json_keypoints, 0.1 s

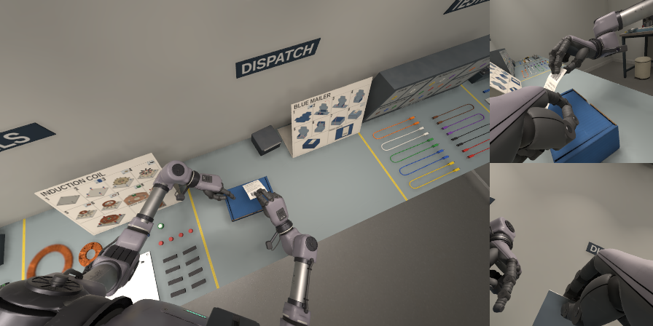R 373 10 1047, 52 71 -48, 45 26 86, 0, tips 15 41 124, 21 53 124, 5 54 125, -12 43 56, -28 40 51. L 323 162 994, -28 -28 -92, -44 89 -14, 0, tips 32 -78 95, 26 -110 121, 5 -40 64, -11 -37 58, -27 -36 55. Base. Camera 214 16 1785, 35 10 -93, 28 -96 0
{"right": {"points": [310.8, -75.1, 1104.6, 368.4, 7.1, 1038.0, 377.3, 12.3, 1055.2], "thumb": [15.2, 41.2, 123.7], "index": [20.9, 52.7, 124.4], "middle": [5.0, 54.2, 125.2], "ring": [-11.8, 43.1, 55.9], "little": [-27.7, 39.8, 50.9]}, "left": {"points": [357.0, 196.2, 1104.0, 319.0, 171.3, 992.5, 327.7, 153.5, 995.3], "thumb": [32.3, -77.9, 94.5], "index": [26.5, -110.2, 121.4], "middle": [5.0, -40.4, 64.3], "ring": [-11.2, -37.2, 58.3], "little": [-26.8, -36.0, 54.7]}, "base": [0.0, 0.0, 0.000]}

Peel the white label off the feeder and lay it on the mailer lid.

{"right": {"points": [309.2, -71.3, 1089.8, 368.9, 9.3, 1023.0, 378.2, 14.0, 1040.1], "thumb": [16.1, 45.7, 122.4], "index": [20.9, 48.7, 122.9], "middle": [5.0, 52.9, 124.8], "ring": [-11.6, 43.2, 55.9], "little": [-27.5, 39.9, 50.8]}, "left": {"points": [371.7, 202.6, 1094.0, 333.8, 177.7, 982.5, 342.5, 160.0, 985.3], "thumb": [32.2, -77.9, 94.5], "index": [26.3, -110.0, 120.9], "middle": [5.0, -40.4, 64.2], "ring": [-11.0, -37.3, 58.2], "little": [-26.5, -35.3, 55.0]}, "base": [0.0, 0.3, 0.000]}
